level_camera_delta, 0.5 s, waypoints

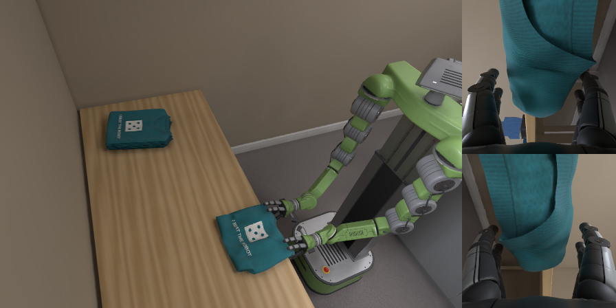R 284 1329 808, -93 3 -37, -3 -100 -1, 126, tips 18 -74 147, 18 74 147, -18 74 147, -18 -75 147. L 361 1330 620, -93 3 -37, 3 100 1, 126, tips 18 74 147, 18 -74 147, -18 -74 147, -18 74 147. Base. Camera 2100, 6 74 67, 100 -8 0

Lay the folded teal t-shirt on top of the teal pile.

R492500497500500500500t500500500i500499500m500499500 L492500496500500500500r500500500 B500500500
